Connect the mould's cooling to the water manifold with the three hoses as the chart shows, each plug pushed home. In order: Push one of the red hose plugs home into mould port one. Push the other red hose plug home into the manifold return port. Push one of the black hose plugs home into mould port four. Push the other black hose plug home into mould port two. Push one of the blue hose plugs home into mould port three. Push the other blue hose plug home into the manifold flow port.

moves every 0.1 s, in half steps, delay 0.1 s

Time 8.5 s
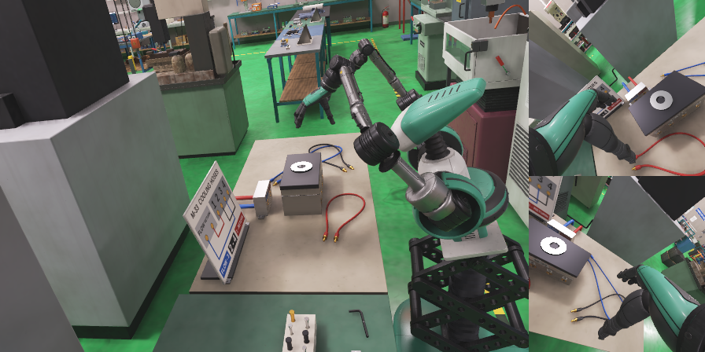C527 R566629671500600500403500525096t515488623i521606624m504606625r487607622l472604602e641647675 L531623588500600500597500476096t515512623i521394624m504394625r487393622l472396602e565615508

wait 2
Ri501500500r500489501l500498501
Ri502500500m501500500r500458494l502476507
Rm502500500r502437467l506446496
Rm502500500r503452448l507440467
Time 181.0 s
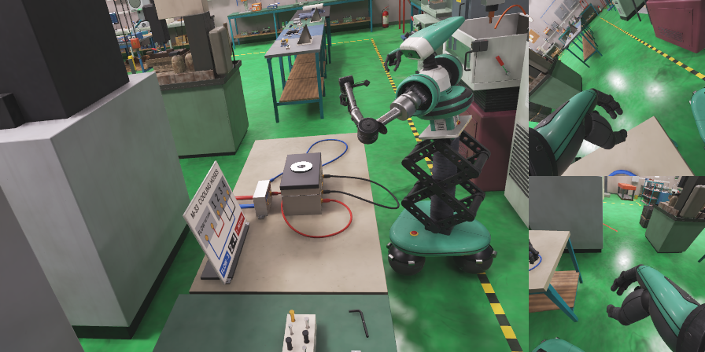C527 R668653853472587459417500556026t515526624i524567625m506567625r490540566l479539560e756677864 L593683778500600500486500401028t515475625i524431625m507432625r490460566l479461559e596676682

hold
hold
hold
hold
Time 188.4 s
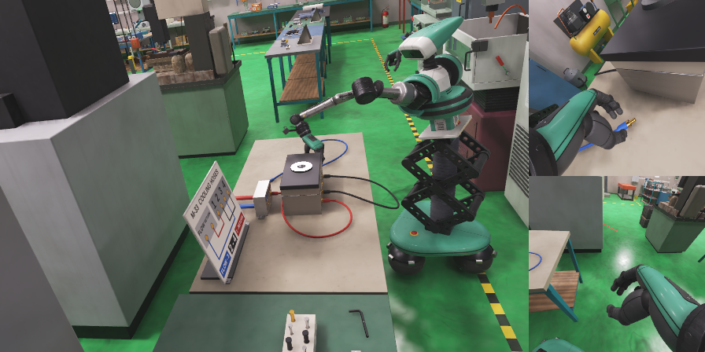C527 R668654853472587459417500556026t515526624i524567625m506567625r490540566l479539560e756678864 L531706679495600494428500569028t515475625i524431625m507432625r490460566l479461559e594631688

hold
hold
hold
L502500501
L504504501
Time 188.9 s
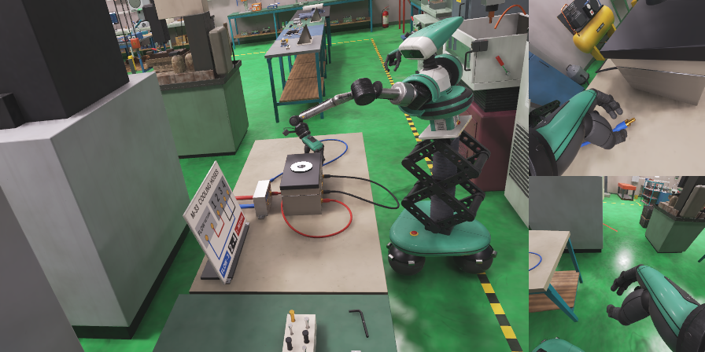C527 R668654853472587459417500556026t515526624i524567625m506567625r490540566l479539560e756678864 L531707680495600494427500568028t515475625i524431625m507432625r490460566l479461559e593632688

L506506502502502501500
L508508502
L506508502
L502508501
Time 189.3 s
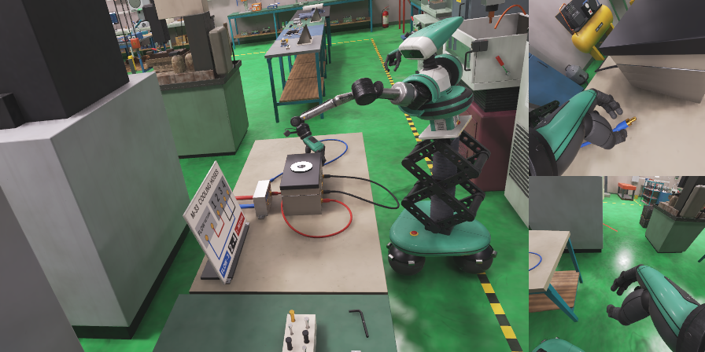C527 R668654853472587459417500556026t515526624i524567625m506567625r490540566l479539560e756678864 L532709680495600495427499569028t515475625i524431625m507432625r490460566l479461559e594631687

L502510501
L500510500
L501510498
L500510500
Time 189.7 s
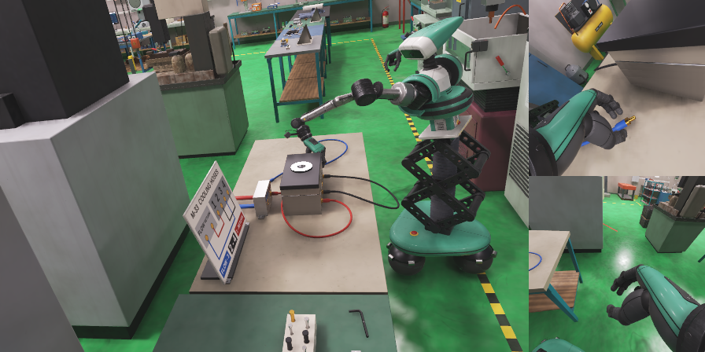C527 R668654853472587459417500556026t515526624i524567625m506567625r490540566l479539560e756678864 L532711680495600495427500569028t515475625i524431625m507432625r490460566l479461559e593632687

L500510500
L500510500
L500508500
L501510498
